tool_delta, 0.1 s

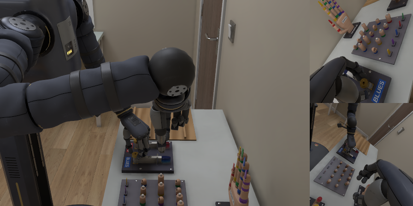R 17 366 551, 0 100 0, 6 0 100, 30, tips 15 25 124, 24 69 126, 6 70 126, -10 40 66, -22 39 59. L -66 651 903, -1 100 -1, -79 0 61, 27, tips 15 -26 124, 24 -68 126, 6 -68 125, -10 -40 66, -22 -39 59. Camera 699, 0 45 89, 100 0 0

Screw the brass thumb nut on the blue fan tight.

R500500500t500500500i500500500m500500500r500500500l500500500 L501499501501499445501t499501500i500501500m500500500r500500500l500500500
